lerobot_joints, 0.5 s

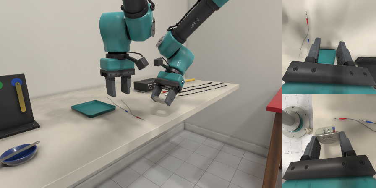R joints -2 52 81 24 59 55, 663 -135 65, -16 63 -76, 92 37 11, 49. L joints -23 50 91 -28 48 52, 675 25 118, 5 1 -100, -15 99 0, 41. Camera 190 211 237, 85 -47 -25, -49 -87 -3
{"right_j1.pos": -1.8, "right_j2.pos": 51.8, "right_j3.pos": 81.3, "right_j4.pos": 23.7, "right_j5.pos": 58.6, "right_j6.pos": 55.1, "right_grip.pos": 52, "left_j1.pos": -23.2, "left_j2.pos": 50.1, "left_j3.pos": 90.9, "left_j4.pos": -27.7, "left_j5.pos": 48.1, "left_j6.pos": 51.9, "left_grip.pos": 44}

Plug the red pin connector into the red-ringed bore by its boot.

{"right_j1.pos": 5.4, "right_j2.pos": 54.5, "right_j3.pos": 74.8, "right_j4.pos": 33.3, "right_j5.pos": 71.6, "right_j6.pos": 55.0, "right_grip.pos": 41, "left_j1.pos": -27.5, "left_j2.pos": 57.6, "left_j3.pos": 89.5, "left_j4.pos": -30.7, "left_j5.pos": 43.5, "left_j6.pos": 63.0, "left_grip.pos": 44}
